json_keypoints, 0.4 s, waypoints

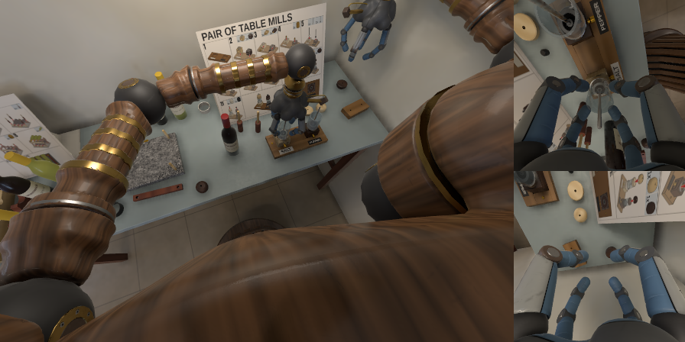R 650 -649 1099, 0 1 -100, 58 -81 -1, 63, tips 0 -41 179, 41 0 179, 0 41 178, -41 0 179. L 484 -283 987, 0 0 -100, -92 -40 -1, 58, tips 0 38 178, 39 0 179, 0 -39 179, -39 0 179. Base. Camera 92 -25 1621, 36 -13 -92, -34 -94 0
{"right": {"points": [650.9, -649.6, 1219.0, 626.5, -614.9, 1099.4, 674.4, -682.2, 1098.7], "thumb": [0.0, -41.0, 178.9], "index": [41.2, -0.3, 178.6], "middle": [0.4, 41.2, 178.5], "ring": [-41.1, 0.4, 178.7]}, "left": {"points": [483.4, -283.7, 1106.6, 448.4, -299.1, 986.4, 519.6, -267.9, 986.9], "thumb": [0.0, 38.3, 178.4], "index": [38.7, -0.1, 178.8], "middle": [0.0, -39.0, 179.4], "ring": [-39.2, 0.0, 179.2]}, "base": [0.0, 0.0, 0.000]}

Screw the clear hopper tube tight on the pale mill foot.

{"right": {"points": [650.8, -649.5, 1218.9, 626.2, -614.6, 1099.3, 674.4, -682.2, 1098.5], "thumb": [0.0, -41.1, 178.9], "index": [41.3, -0.2, 178.5], "middle": [0.6, 41.4, 178.4], "ring": [-41.1, 0.6, 178.7]}, "left": {"points": [483.7, -283.6, 1106.9, 464.5, -316.9, 986.7, 504.1, -249.7, 987.1], "index": [38.7, -0.3, 178.8], "middle": [-0.2, -39.7, 179.4], "ring": [-39.5, 0.0, 179.2]}, "base": [0.0, 0.1, 0.000]}
